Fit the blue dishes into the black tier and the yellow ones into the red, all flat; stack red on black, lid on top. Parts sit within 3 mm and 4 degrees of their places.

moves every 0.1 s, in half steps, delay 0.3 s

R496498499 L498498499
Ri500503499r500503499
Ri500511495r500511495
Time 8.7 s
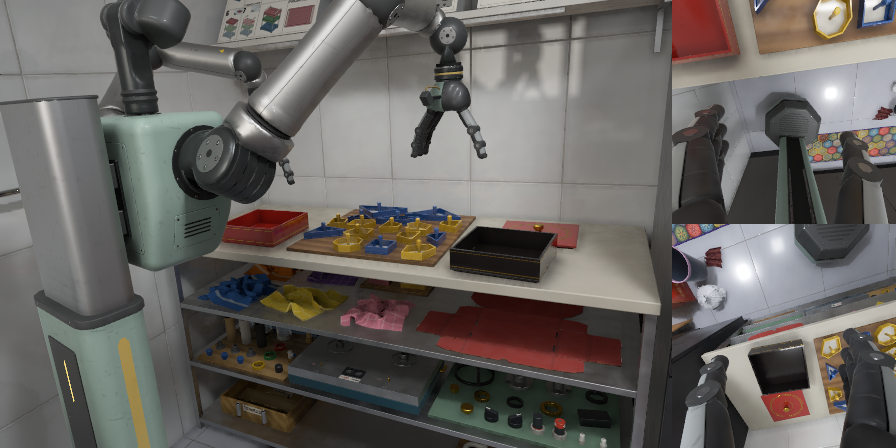C515 R558537522501600500424501565126t500425645i523574647m500574647r477574647e515467461 L451557591499600499576500435126t500576645i523426647m500426647r477426647e376469597

Ri500520489r500520489
Ri500519489r500519489
Ri500516489r500516489
R498498499i500511491r500511491
Ri500507494r500507494
hold
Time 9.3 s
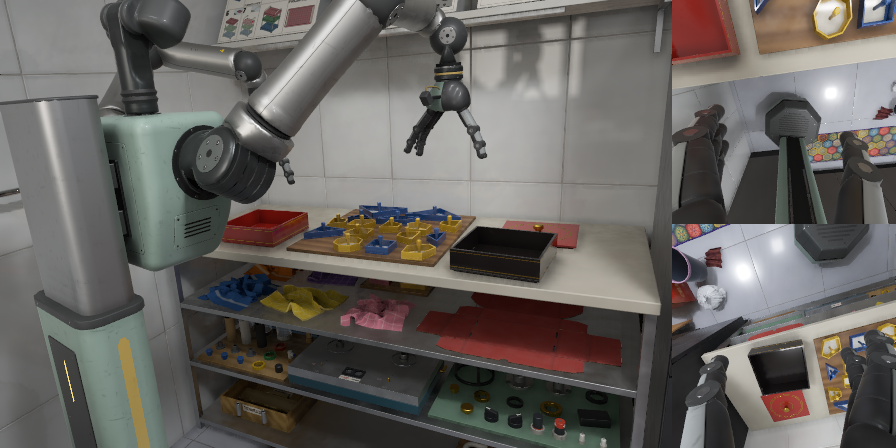C515 R558537522501600500424501565126t500425645i523593636m500574647r477593636e515467461 L451557591499600499576500435126t500576645i523426647m500426647r477426647e376469597

hold
R496500499 L496500499
hold
Re506494502 Le506496506
Re511490500 L498500499e507490509
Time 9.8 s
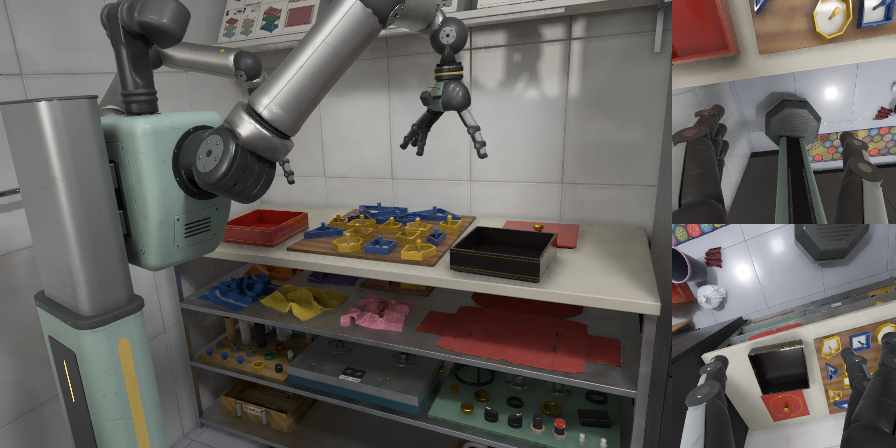C515 R558537522501600500424501565126t500424645i523602629m500574647r477602629e515467461 L451557591499600499576500435126t500576645i523426647m500426647r477426647e376469597

Re513488498 Le509488510
Re514486497 Le509488510
Re514484497 Le509484512
Re516482497 Le510482512
Re516480497 Le512482513
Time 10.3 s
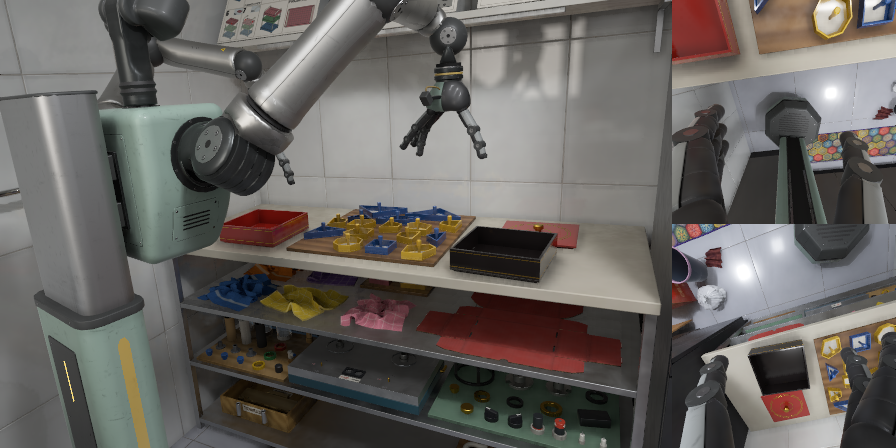C515 R558537522501600500424501565126t500424645i523602629m500574647r477602629e516465460 L451558591499600499576500435126t500576645i523426647m500426647r477426647e377467598

Re516478497 Le512480513
Re516478497 Le512480513
Re516480497 L496500499e512480513
Re515480499 Le515480512
Re515478499 Le515480512
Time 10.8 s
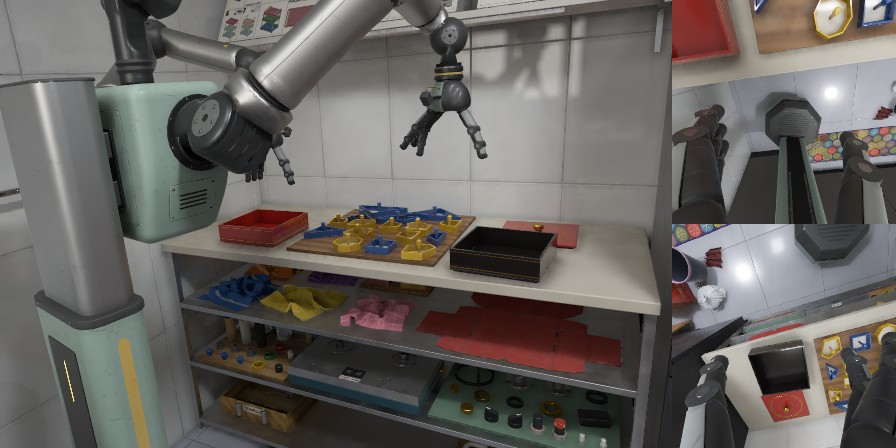C515 R558537522501600500424501565126t500424645i523602629m500574647r477602629e520459457 L451558591499600499576500435126t500576645i523426647m500426647r477426647e379461601

R496498499e515478501 Le515480512
Re513478500 Le515480512
Re512478502 L496498499e516482510
Re511480504 Le514484509
Re509484503 Le512488509
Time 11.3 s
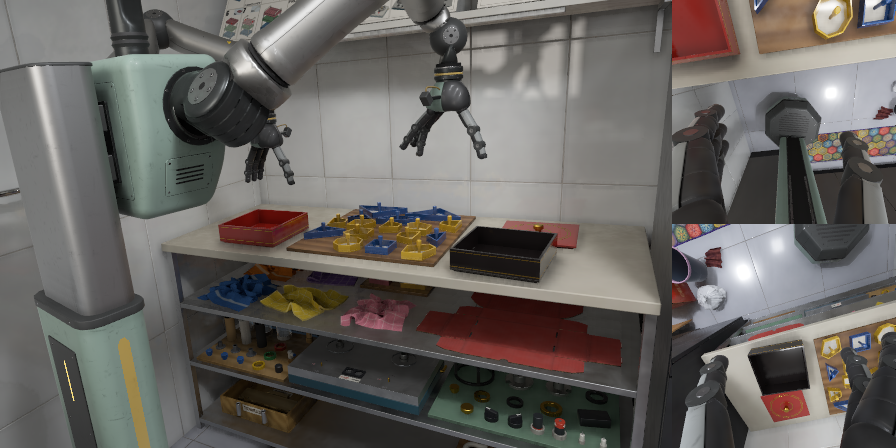C515 R558537522501600500424501565126t500424645i523602629m500574647r477602629e525452456 L451558591499600499576500435126t500576645i523426647m500426647r477426647e383454605

R496496499e507488505 Le509490505
Re505490504 Le507492505
L498496499
Re502494505 Le506496502
hold
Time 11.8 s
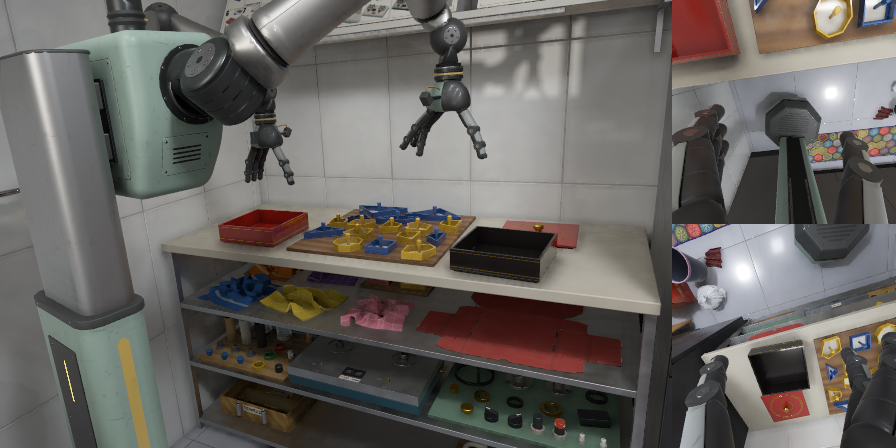C515 R558537522501600500424501565126t500424645i523602629m500574647r477602629e526448456 L451558591499600499576500435126t500576645i523426647m500426647r477426647e385451607

hold
hold
hold
hold
R497496497
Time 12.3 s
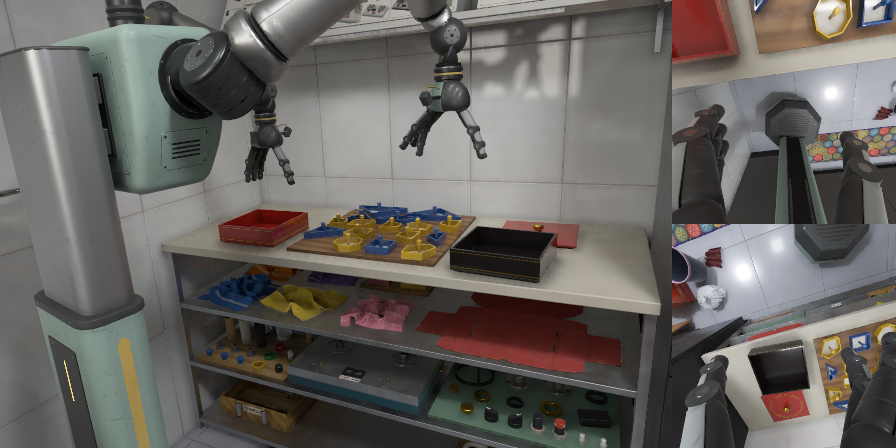C515 R558537522501600500424501565126t500424645i523602629m500574647r477602629e527447455 L451558591499600500576500435126t500576645i523426647m500426647r477426647e386450607

R500496494501502498500
R504494489501504498500
R507492481501506498500
R511490474501508498500e496494488
R513490469501510498500e493492485
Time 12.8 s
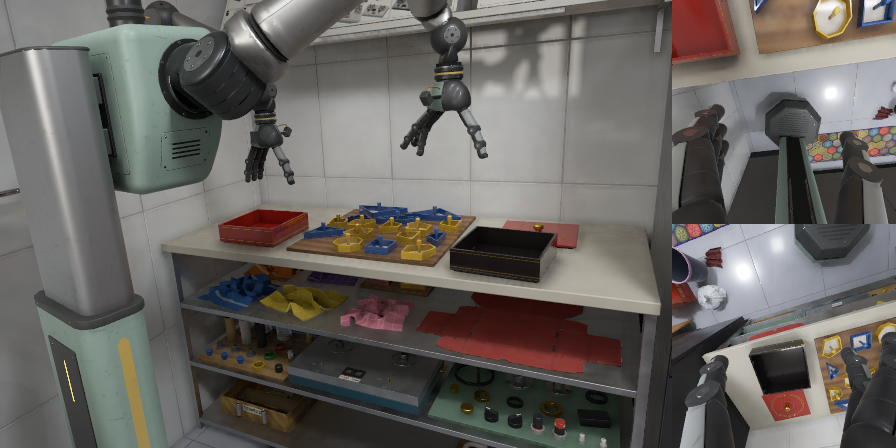C515 R559537521501600500424501565126t500424645i523602629m500574647r477602629e527447455 L451558591499600500576500435126t500576645i523426647m500426647r477426647e386450607

R514490462501512498500e493494478
R515490459501512496500e493496472 L496498501
R517490453501514496500e493496468
R515492448503516499500e491498465
R514494443503516499500e491500461
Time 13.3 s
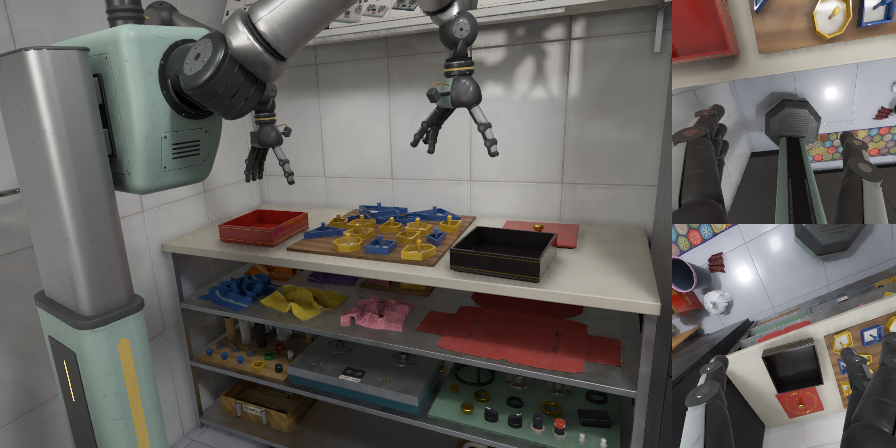C515 R563535513503600501431501572126t500424645i523602629m500574647r477602629e526446449 L451557591499600499576500435126t500576645i523426647m500426647r477426647e386450607

R513496441503518499500e489502460
R512498438503520499500e488504455
R507502439504520499500e489508454
R502508437506520502500e488512451
R497516437505520504500e488516451
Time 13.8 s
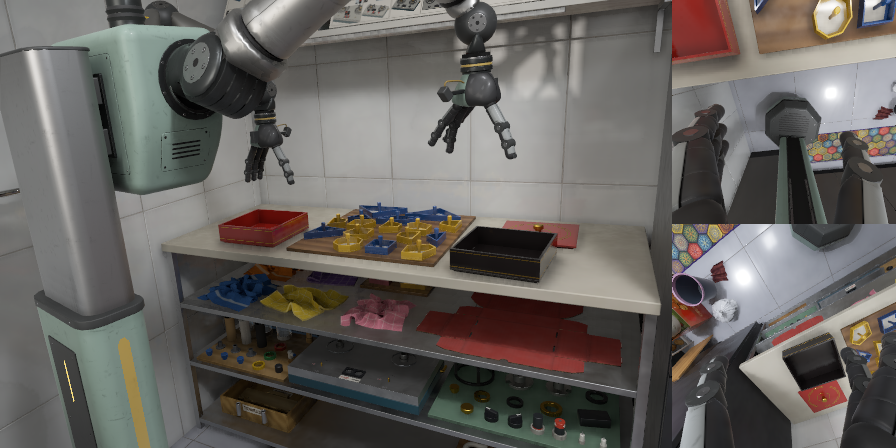C515 R568534498504600503443500582126t500424645i523602629m500574647r477602629e523446436 L451558591499600499576500435126t500576645i523426647m500426647r477426647e386450607

R493520444507520505500e488522451
R487526448509520505500e489526449
R481532453508518507500e490532452
R476538461507516509500e492536457
R470544470509516512500e495544460
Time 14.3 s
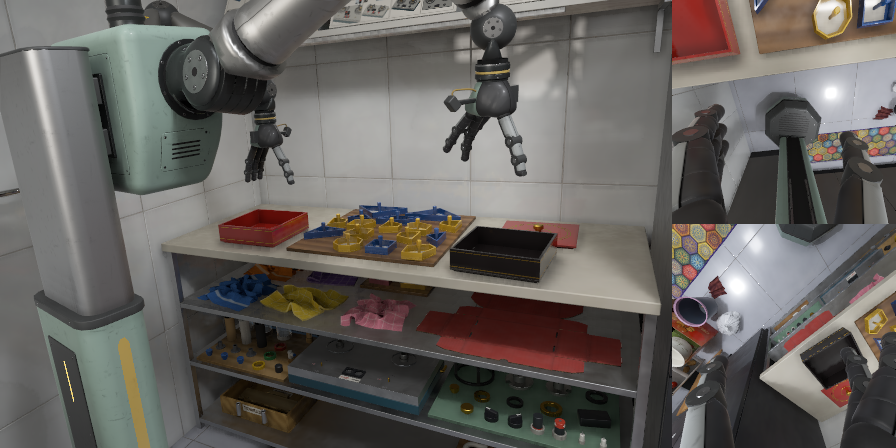C515 R569538482502600509460492591126t500424645i523602629m500574647r477602629e519450421 L451557591499600499576500435126t500576645i523426647m500426647r477426647e386450607

R467548480510514512500
R463552491510512512500
R459556502510510512500e502560471
R455556512509506512500e508572477
R453554525509502512500e512574485
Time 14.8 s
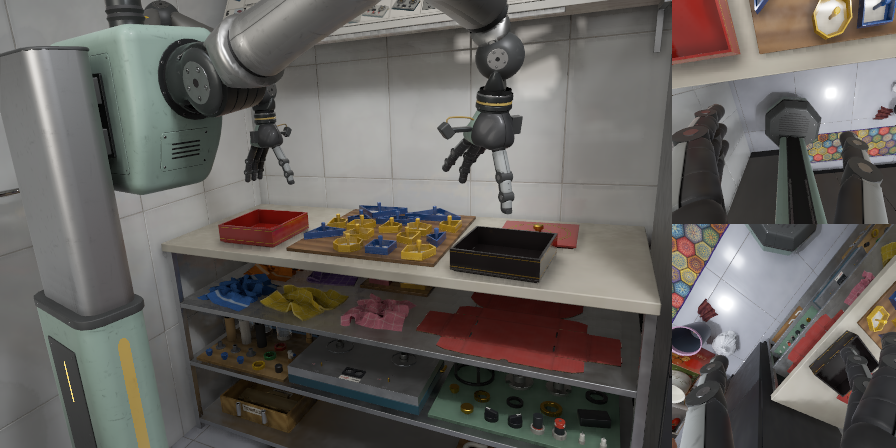C515 R562551473494598519475480595126t500424645i523602629m500574647r477602629e517461407 L451557591499600499576500435126t500576645i523426647m500426647r477426647e386450607

R448554537510500514500e515570495
R445550546510498514500e518570504
R442544554509494512500e519566511
R440538561507492509500e524564521
R438534565505490508500
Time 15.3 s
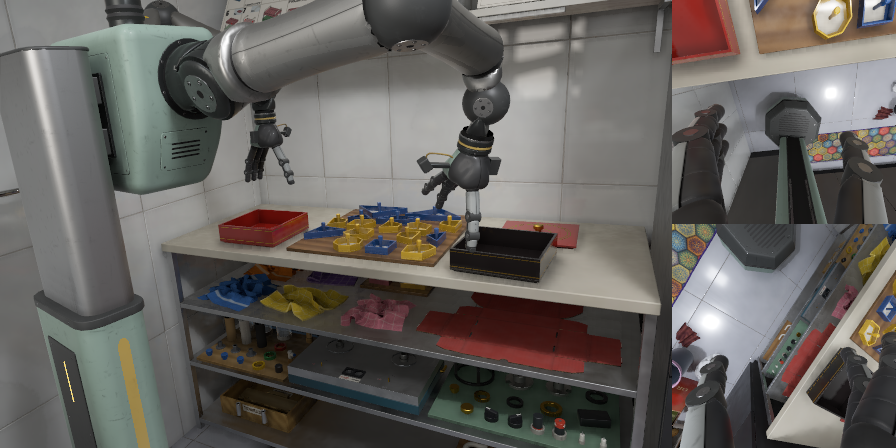C515 R548568481482594529482468593126t500424645i523602629m500574647r477602629e519482402 L451557591499600500576500435126t500576645i523426647m500426647r477426647e386450607

R439526569505486508500
R436524566504484508500e530546541
R438516565503482503500e529534544
R441508564504482501500e529524549
R443506558502482501500e530516553
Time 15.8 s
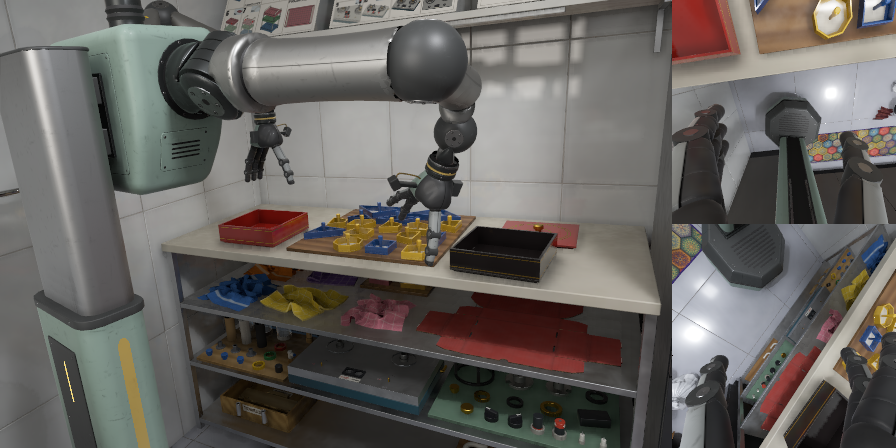C515 R532577499470590530475462589126t500424645i523602629m500574647r477602629e526497410 L451557591499600500576500435126t500576645i523426647m500426647r477426647e386450607

R447502551499480497500e528510557
R451500546498480495500e528502559
R455500541496480492500e524496558
R460496534497480490500e522492557
R467494526495482490500e520484556
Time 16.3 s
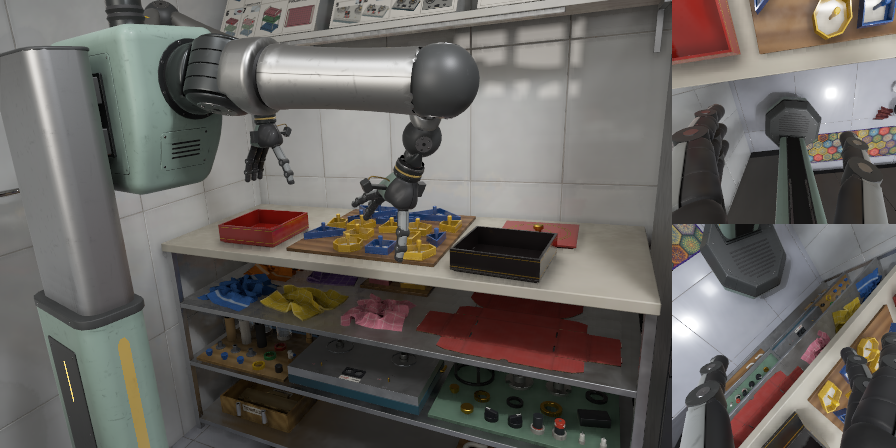C515 R517579514466591525459462583126t500424645i523602629m500574647r477602629e533500425 L451557591499600500576500435126t500576645i523426647m500426647r477426647e386450607

R474494520495484490500e519474554
R479494518494484487500e514470554
R485494512495484485500e512470549
R489494507495486485500e510466544
R494492504493488485500e510466542
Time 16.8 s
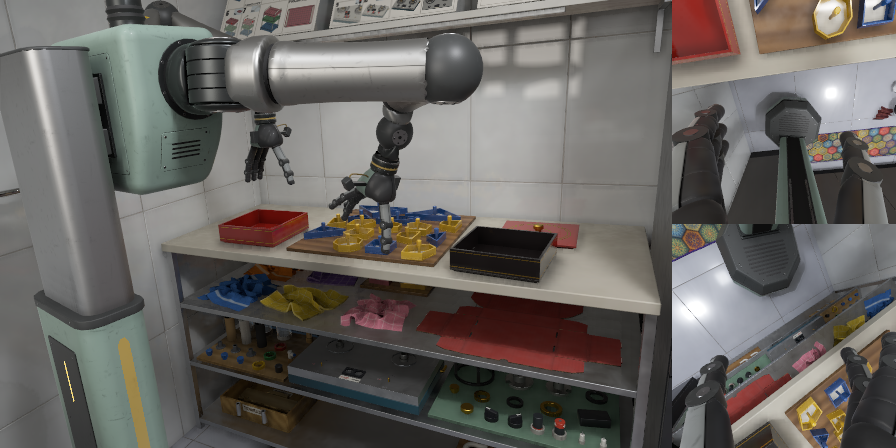C515 R510579521471594517444469577126t500424645i523602629m500574647r477602629e537497436 L451558591499600500576500435126t500576645i523426647m500426647r477426647e386450607

R499490502493488485500e507466541
R503492499494490487500e502466535
R506492496494492487500e499466532
R506492494494492487500e498464529
R508490495494492487500e499470527
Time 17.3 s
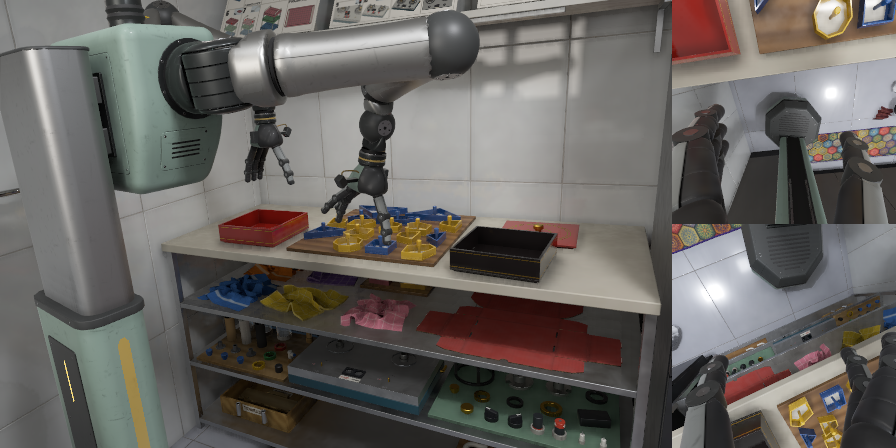C515 R510577522484598507430483570126t500424645i523602629m500574647r477602629e540486449 L451557591499600500576500435126t500576645i523426647m500426647r477426647e386450607

R510490495496494488500e497472525
R508492495495496490500e499478521
R508492495497496490500e496476518
R506494494496498492500
R504494495498498495500
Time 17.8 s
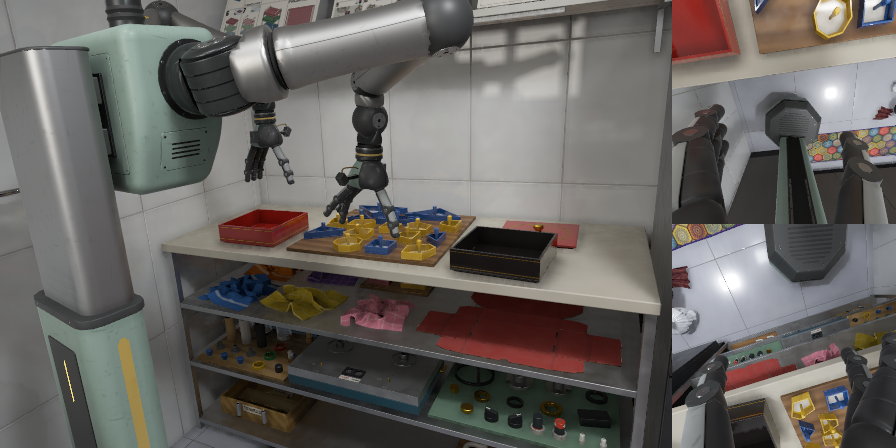C515 R512575520494600502425494566126t500424645i523602629m500574647r477602629e539479454 L451557591499600500576500435126t500576645i523426647m500426647r477426647e386450607

R503494497499498496500
hold
R499498497499500497500
hold
hold
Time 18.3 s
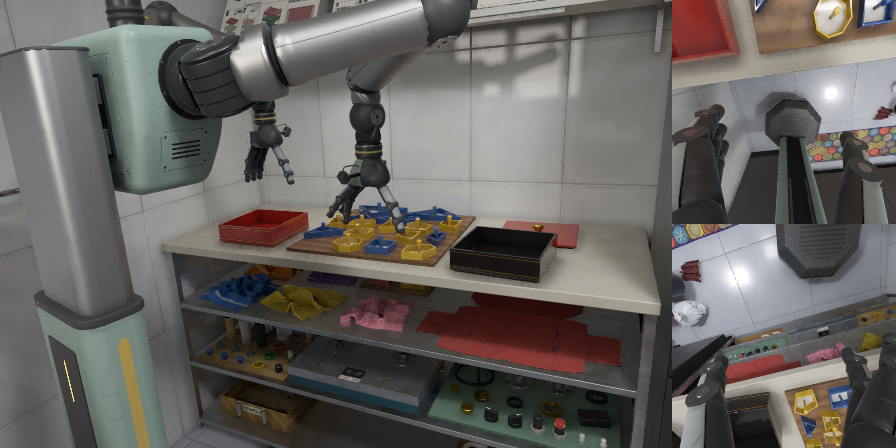C515 R515574520499600501424499564126t500424645i523602629m500574647r477602629e538475456 L451557591499600500576500435126t500576645i523426647m500426647r477426647e386450607

hold
hold
hold
R496496499
hold
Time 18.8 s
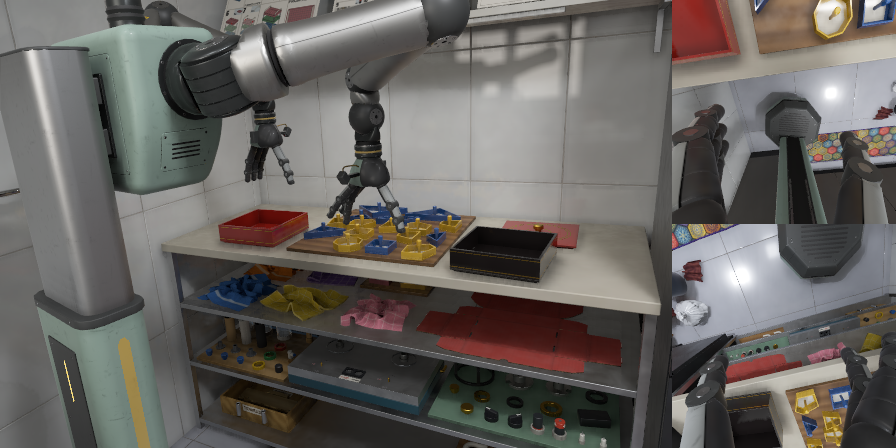C515 R515574519500600500424500564126t500424645i523602629m500574647r477602629e538475457 L451557591499600500576500435126t500576645i523426647m500426647r477426647e386450607

hold
hold
B500499502
B502497507
B504494516
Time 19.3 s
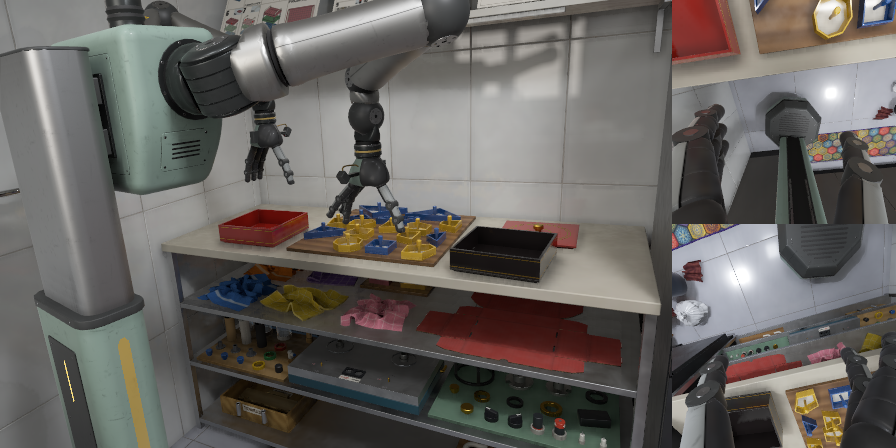C515 R515574519500600500424500564126t500424645i523602629m500574647r477602629e538475457 L451557591499600500576500435126t500576645i523426647m500426647r477426647e386450607

B506490525
B508486534
B510483542
B512480550
B514477556
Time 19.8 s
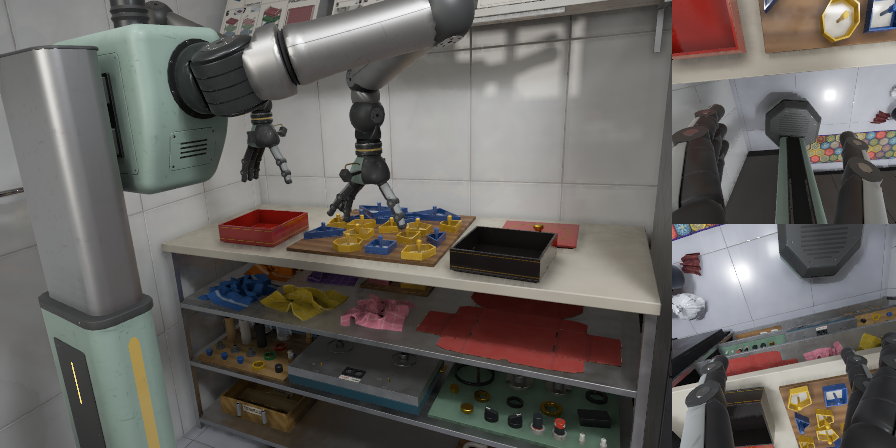C515 R516574526500600500420500560126t500424645i523602629m500574647r477602629e542475463 L448557594500600499580500440126t500576645i523426647m500426647r477426647e383450606

B516475563
R498500499 B517473568
B518471572
B520470576
B521469580
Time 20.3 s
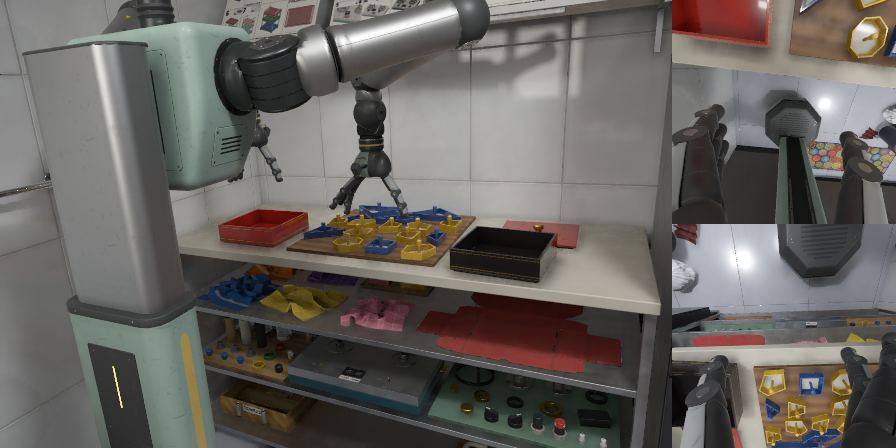C515 R519574548500600500409500542126t500424645i523602629m500574647r477602629e557475490 L438557600500600499591500458126t500576645i523426647m500426647r477426647e372450599

B521468581
B521468582
B521468581
B520469579
B519470576
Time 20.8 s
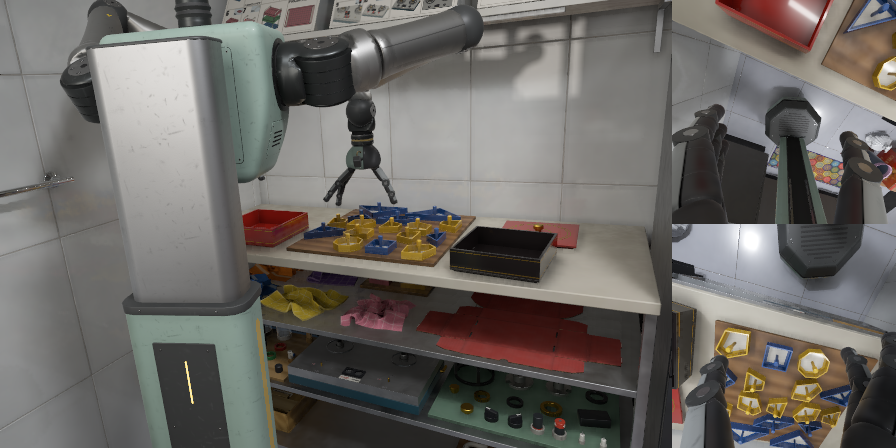C515 R513574583500600500400500510126t500424645i523602629m500574647r477602629e568475545 L420557606500600499599500490126t500576645i523426647m500426647r477426647e357450583

B518472573
B517474568
B516475563
B514477556
B512480550
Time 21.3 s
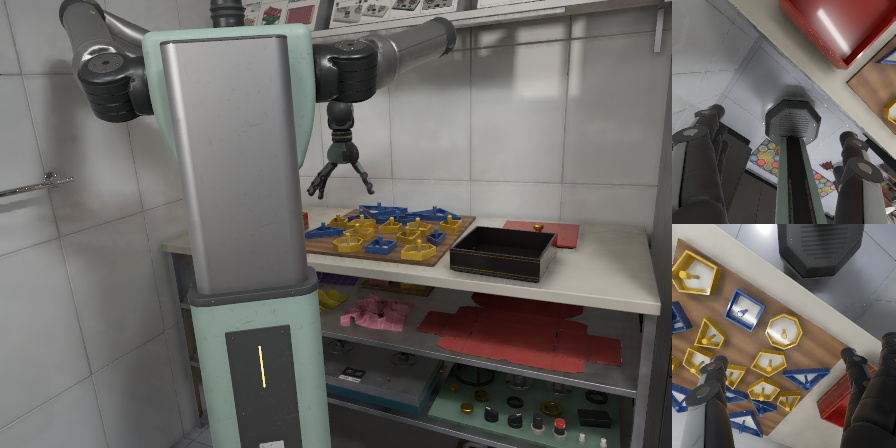C515 R499574611500600500402500481126t500424645i523602629m500574647r477602629e562475590 L403557607500600499598500518126t500576645i523426647m500426647r477426647e350450566

B511483543
B508486534
B506490525
B504494516
B502497507
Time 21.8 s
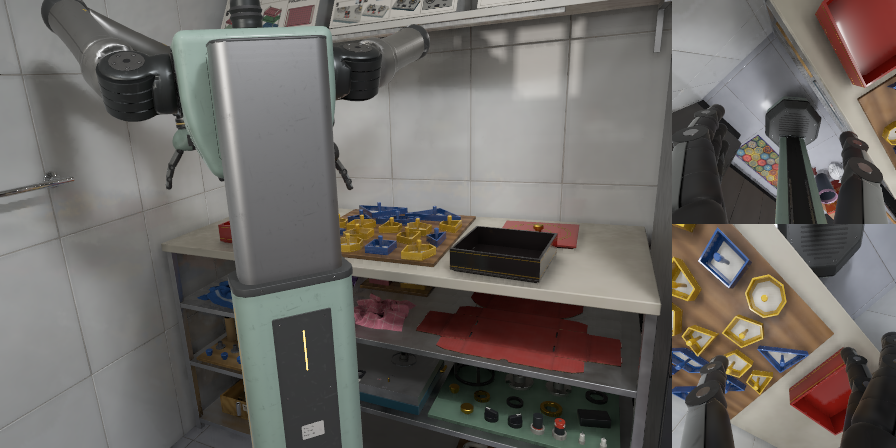C515 R487574625500600500406500465126t500424645i523602629m500574647r477602629e554475613 L394557605500600499594500534126t500576645i523426647m500426647r477426647e348450557

hold
hold
hold
hold
R512498519502502501500t500501500m500499500
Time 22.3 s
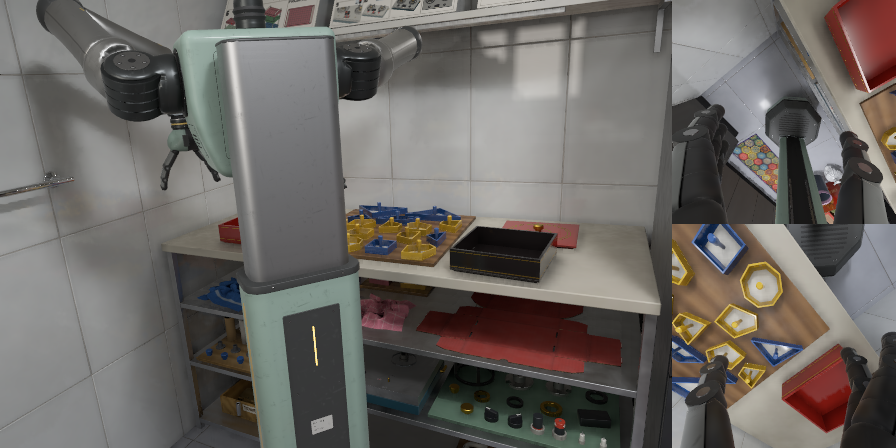C515 R484574628500600500408500461126t500424645i523602629m500574647r477602629e551475621 L391557604500600499592500538126t500576645i523426647m500426647r477426647e347450553

R529498542503502503500t500504500m500496500
R547498570505504504500t500508500m500492500
R561498590506506506500t500510500m500491500
R569498604508506507500t500510500m500490500e541514474
R573498609508506507500t500509500m500490500e531510479
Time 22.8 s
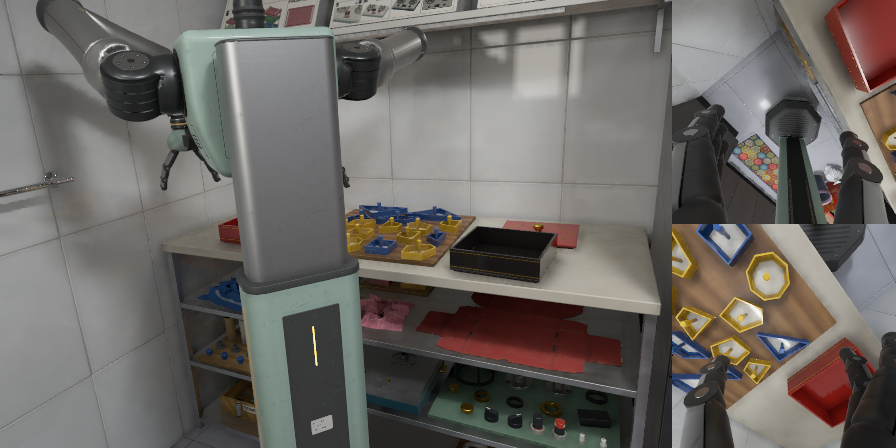C515 R490574637498600502407499463122t500429645i523602629m500569647r477602629e557477618 L391557604500600499592500538126t500576645i523426647m500426647r477426647e347450553

R572498607509506505500t500507499m500489499e517506487
R571498609509506505500t500506499m500489499e508506495
R571498609508506507500t500506500m500489500
R570498606508506507500t500507500m500490500
R569502604508506507500t500508500m500489500e481520518
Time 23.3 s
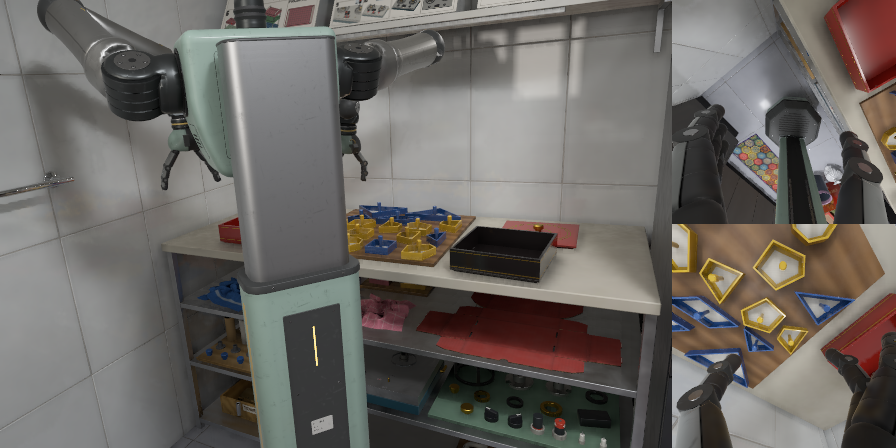C515 R509574667491599508405494468093t500442645i523602629m500552646r477602629e565479613 L391557604500600499592500538126t500576645i523426647m500426647r477426647e347450553

R566510600509506505500t500509500m500489500
R558528587509506505500t500509499m500488500
R545546569507504505500t500509499m500488500
R532560548505502504500t500509500m500488500
R519566530504502501500t500509500m500488500
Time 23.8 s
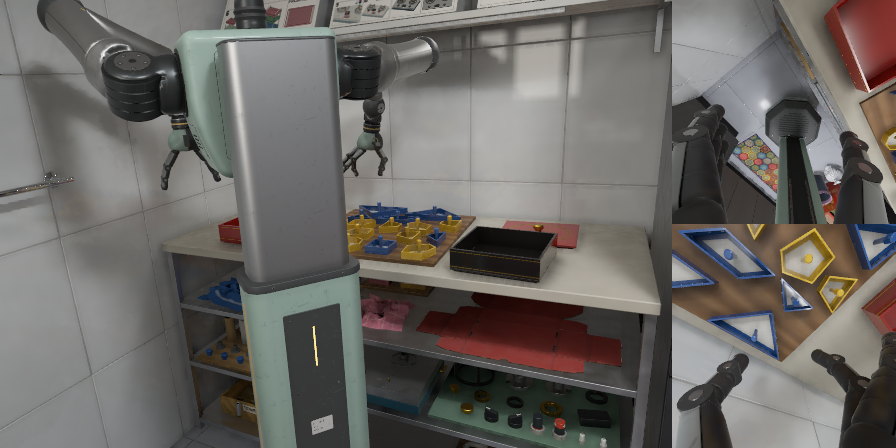C515 R527577696485598514404489473067t500452645i523602629m500536646r477602629e559484617 L391557604500600499592500538126t500576645i523426647m500426647r477426647e347450553

R509566516t500510500m500495500
R504562508t500511500m500495500
R502552501502500501500t500512500
R499542497t500512500
R499524496t500501500m500498500
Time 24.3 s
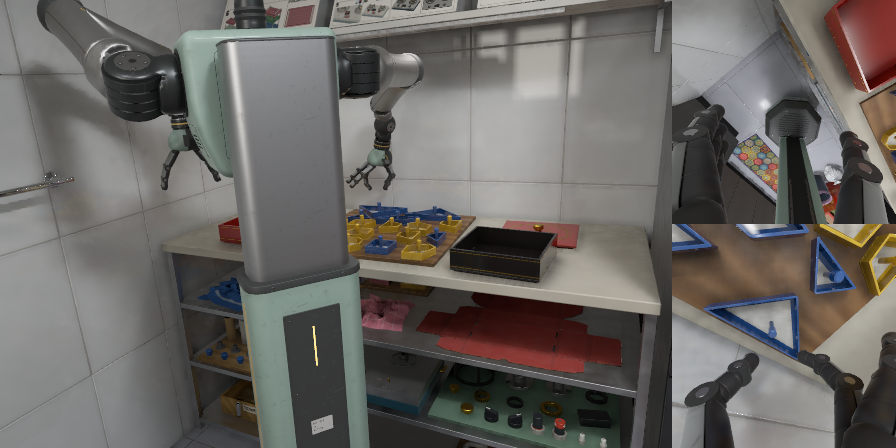C515 R533595705484597516404488474040t500465645i523602629m500523647r477602629e550495623 L391557604500600499592500538126t500576645i523426647m500426647r477426647e347450553

Rt500502499i500497503m500493498r500497503
Rt500502500i500501500m500499500r500501500
Rt500505500m500501500
Rm500503501
Rt500502500
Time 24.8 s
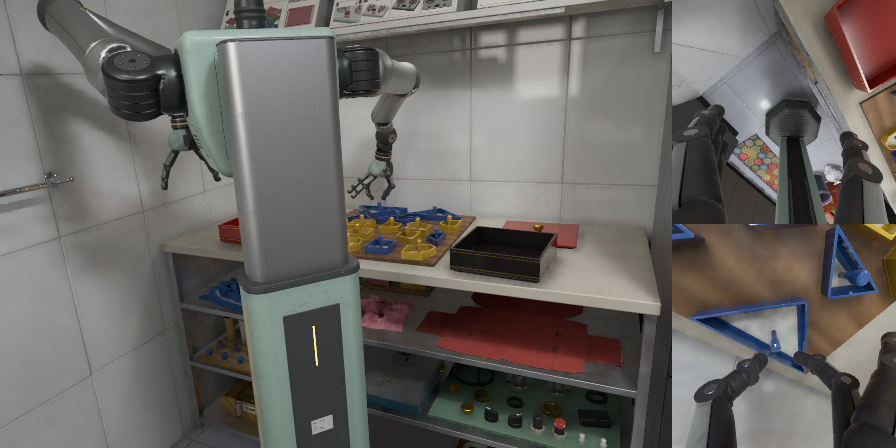C515 R533601705483597517404488474026t500473645i523602630m500517646r477602630e549499623 L391557604500600499592500538126t500576645i523426647m500426647r477426647e347450553

Rt500502499i500499500m500496499r500499500
Rt500501500i500501499m500501500r500501499
R497496497m500499500
Rt500503500i500501499m500496499r500501499
Ri500498501r500498501
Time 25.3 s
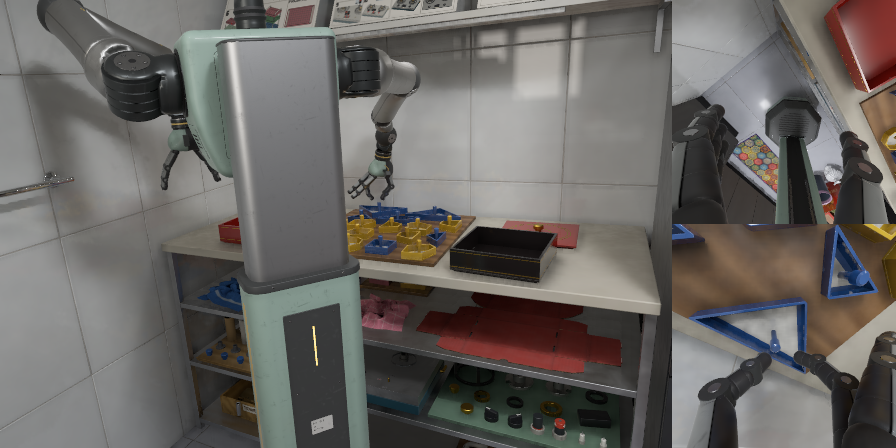C515 R533601705483597517404488474023t500477644i523600632m500518646r477600632e549499623 L391557604500600499592500538126t500576645i523426647m500426647r477426647e347450553

Rt500501501i500504496m500503501r500504496
Ri500504496r500504496
Rt500499500i500508493r500508493
R503502497
R511516500i500504496r500504496
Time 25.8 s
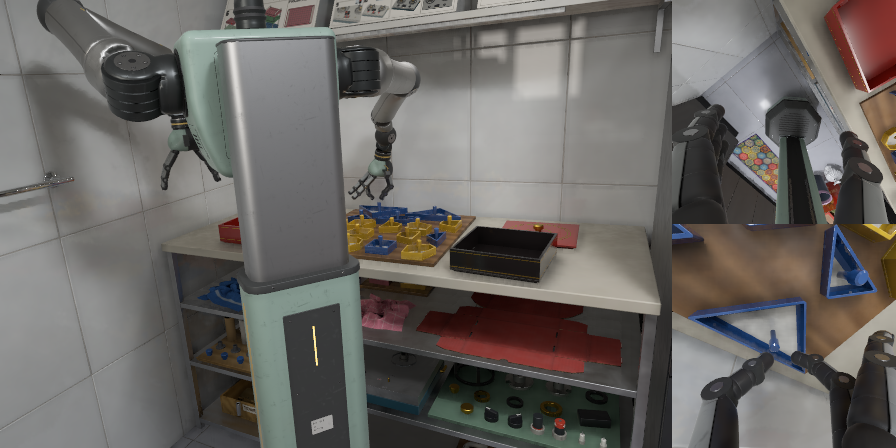C515 R533601705483597517404488474022t500479645i523598634m500518646r477598634e549499623 L391557604500600499592500538126t500576645i523426647m500426647r477426647e347450553

R511524500t500502500i500501499m500497499r500501499
R504524499t500504499i500498502m500493498r500498502
R501518498t500502500i500502498m500497500r500502498
Rt500504500m500496500
Rm500497501
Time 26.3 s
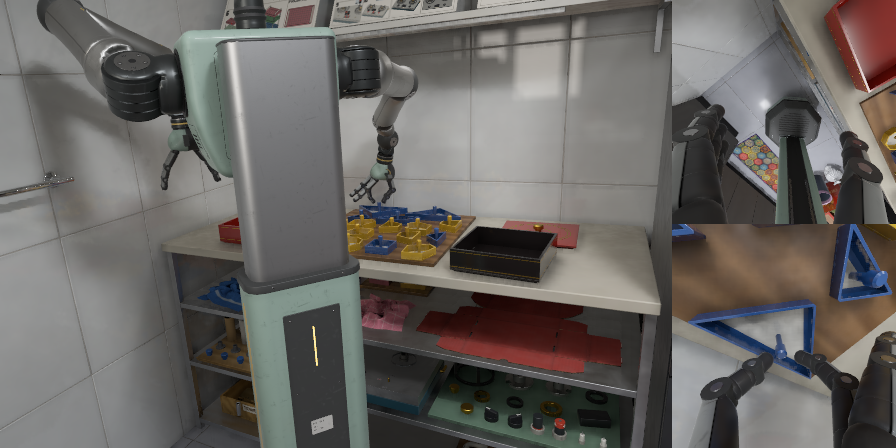C515 R535605706483597517404488474022t500479645i523600631m500519646r477600631e548501624 L391557604500600499592500538126t500576645i523426647m500426647r477426647e347450553

Rt500504500m500496500
Rt500504500m500496500
Rt500504500m500495500
Rt500501500i500502498m500497499r500502498
Rt500502498i500499500m500494497r500499500
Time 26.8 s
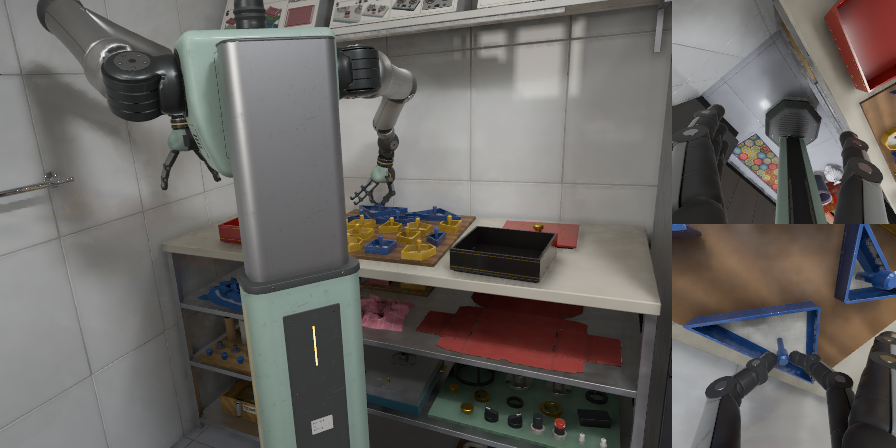C515 R535607706483597517404488474011t500484645i523600632m500513647r477600632e547503624 L391557604500600499592500538126t500576645i523426647m500426647r477426647e347450553

R499484497i500498502r500498502
R499462497t500505499i500498502m500493498r500498502
R500438494
R502418490500498500500
R512424466500488500500i500499501r500499501
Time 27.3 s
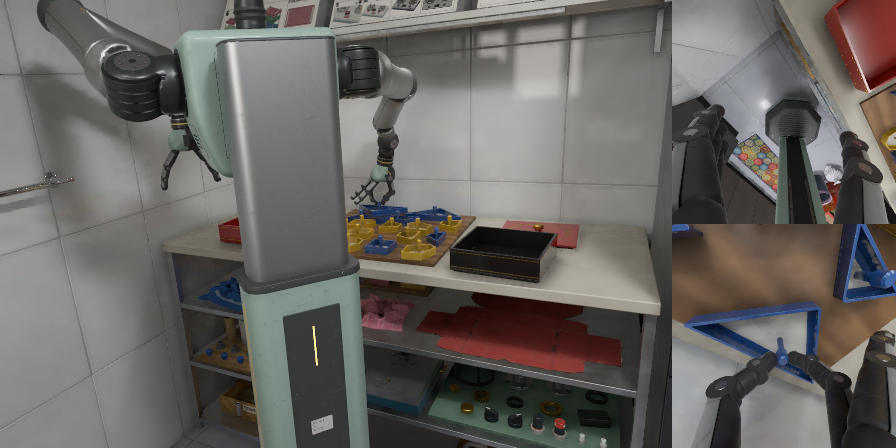C515 R535605706483597517404488474010t500483644i523596635m500511646r477596635e547502624 L391557604500600499592500538126t500576645i523426647m500426647r477426647e347450553

R530446430500476500500
R545470399500468500500
R551486382500464500500
R551496376498462499500
R550496378498460499500
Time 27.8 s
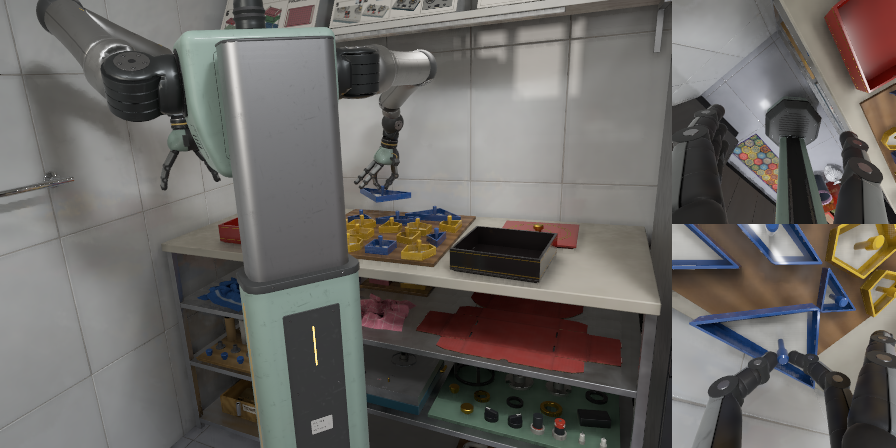C515 R539589696481597515408488462010t500484645i523596635m500512647r477596635e560492617 L391558604500600499592500538126t500576645i523426647m500426647r477426647e347450553

R550496380498460499500
R550496378498460499500
R550496378497460501500
R551496376497460501500
R549498377498462499500e532510405
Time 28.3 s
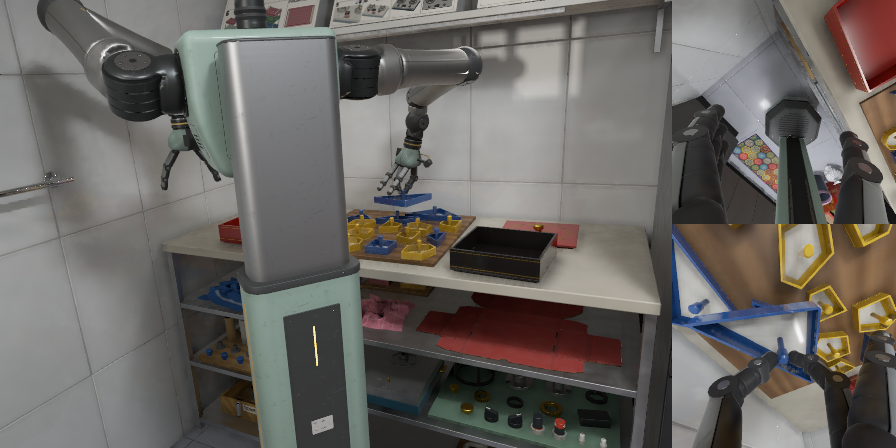C515 R555589660478597507430489429010t500484645i523595636m500512647r477595636e587495587 L391557604500600499592500538126t500576645i523426647m500426647r477426647e347450553

R549498377498462499500e526490411
R550498378498460499500e520470416
R548498379500460500500e513452422 Le503502503
R548496379500462500500e504444425
R550494380498462499500e501446428
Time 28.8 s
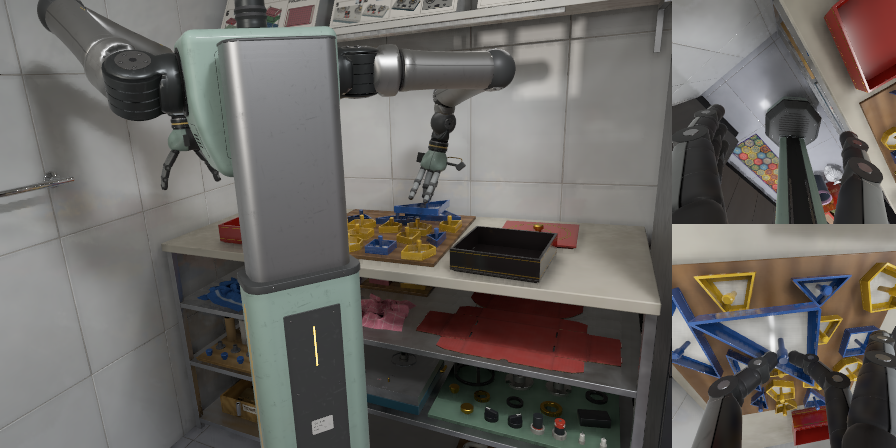C515 R568589630477597498458488410010t500484645i523595636m500512647r477595636e596497565 L391557604500600499592500538126t500576645i523426647m500426647r477426647e347450553

R550496380498462499500
R550498380500460500500
R546498385499462502500
R542498394498466499500e488468445
R534504412498474499500e490482458
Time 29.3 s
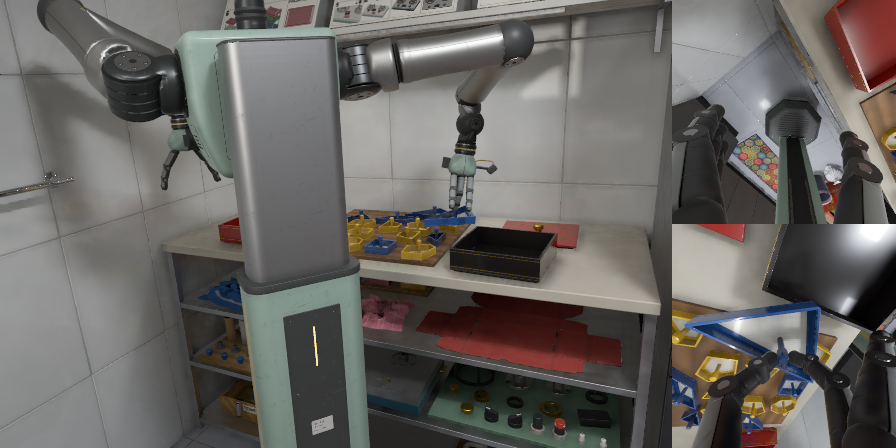C515 R582589597479597490493488401010t500484645i523595636m500512647r477595636e597484542 L391557604500600499592500538126t500576645i523426647m500426647r477426647e347450553

R524510440500484500500
R515510465500492500500
R505502485
R499498496
hold
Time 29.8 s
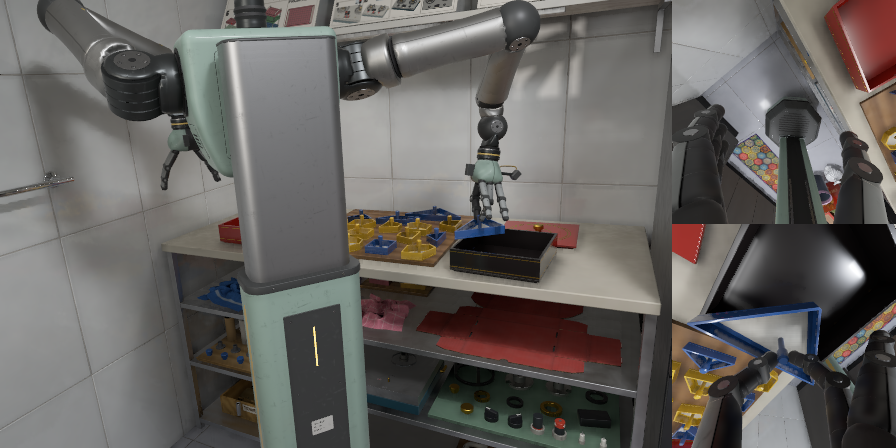C515 R592591574482597485518488402010t500484645i523595636m500512647r477595636e594476527 L391557604500600499592500538126t500576645i523426647m500426647r477426647e347450554

hold
hold
hold
hold
hold
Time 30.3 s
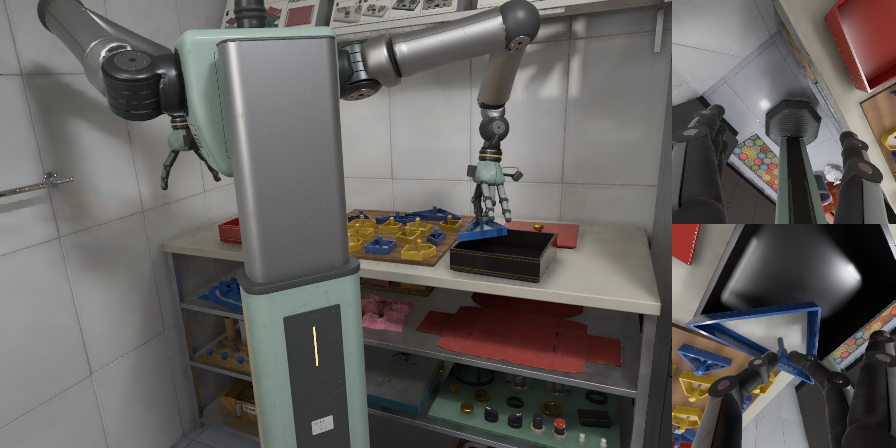C515 R592591574482597485518488402010t500484645i523595636m500512647r477595636e594475527 L391557604500600499592500538126t500576645i523426647m500426647r477426647e347450554

R493504495504498499500
R488510493507498498500
R490518492
R495528496503500499500
R497536501
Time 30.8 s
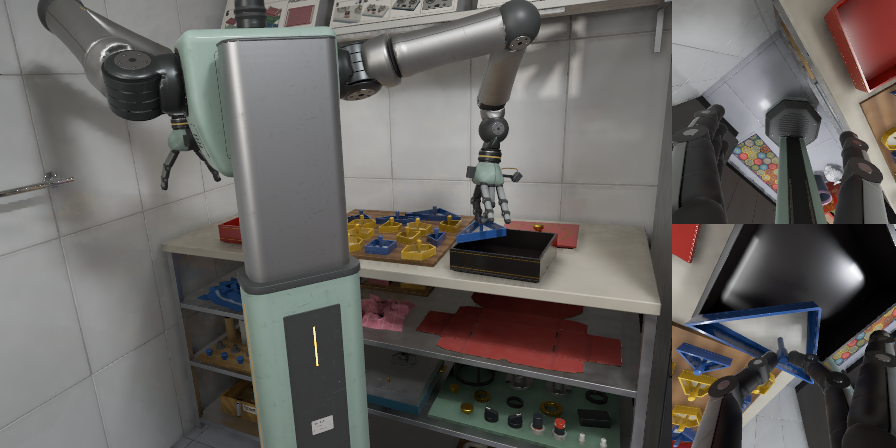C515 R591592573482597486519489402010t500484645i523595636m500512647r477595636e594476527 L391557604500600499592500538126t500576645i523426647m500426647r477426647e347450554

R495538502e508526513
R496534501
R496532499
R497528497
R498520499
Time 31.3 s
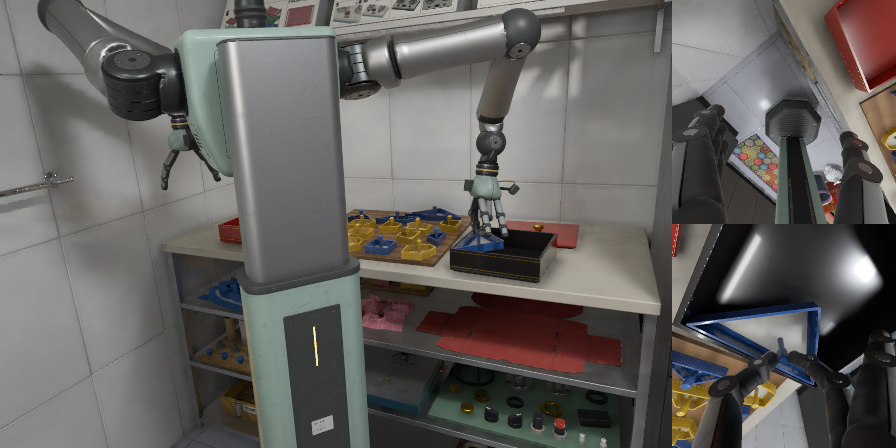C515 R590601574483598488519491402010t500484645i523595636m500512647r477595636e595480528 L391557604500600499592500538126t500576645i523426647m500426647r477426647e347450554

R498510499
hold
hold
hold
R498498499
